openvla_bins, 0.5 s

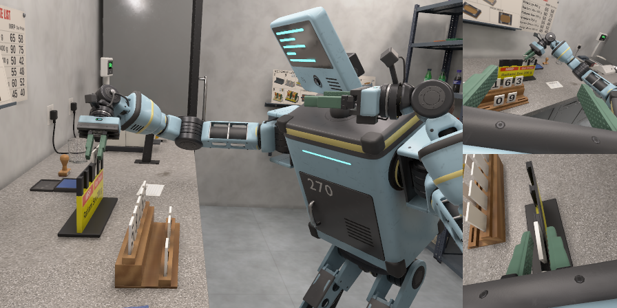R -375 2 1143, 3 80 -59, -99 -5 -12, 20. L 182 -113 854, -87 -10 49, 50 -20 84, 110. Base. Camera 439, 7 -97 -21

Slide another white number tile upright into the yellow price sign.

147 98 107 128 128 128 93 128 128 128 128 128 128 255 128 128 128
